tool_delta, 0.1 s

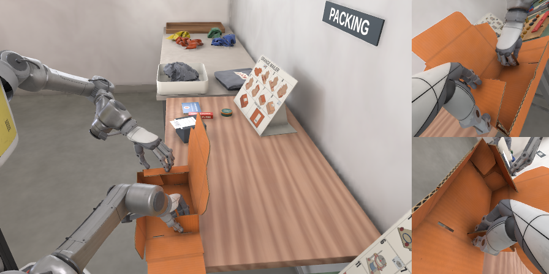R -70 731 703, 40 92 -4, 5 2 100, 0, tips 17 43 134, 25 55 135, 7 56 133, -11 57 130. L -171 652 903, 25 96 -10, -88 27 40, 72, tips 13 -16 130, 25 -105 135, 7 -103 135, -12 -104 131. Base. Camera 756, 0 51 86, 100 -1 0

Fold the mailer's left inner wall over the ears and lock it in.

R510497521501503500501t506542476i494476487m499490495r500496498 L487499522499506513527t496527499i501502500m500501500r500501500 B500500500
